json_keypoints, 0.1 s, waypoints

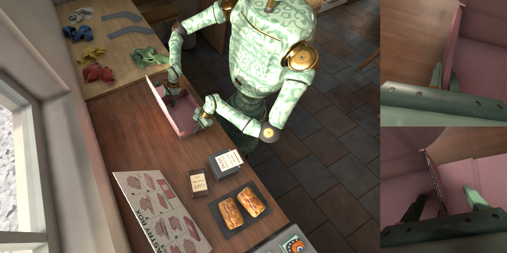R 534 -166 23, 31 0 -95, 0 -100 0, 84. L 508 99 26, 52 -1 -85, -1 -100 0, 9. Base. Camera 762 554 950, -23 -45 -86, -87 50 -4
{"right": {"points": [497.3, -166.9, 137.3, 534.1, -114.3, 23.3, 534.5, -218.4, 22.9]}, "left": {"points": [445.2, 99.5, 128.5, 507.7, 83.9, 26.2, 507.9, 113.2, 26.1]}, "base": [0.0, 0.0, 0.000]}

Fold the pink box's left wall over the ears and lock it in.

{"right": {"points": [496.4, -166.8, 136.2, 533.7, -155.9, 22.2, 533.6, -176.1, 22.0]}, "left": {"points": [445.0, 100.4, 126.0, 508.5, 85.3, 24.3, 508.8, 112.6, 24.1]}, "base": [-0.2, 0.1, 0.000]}
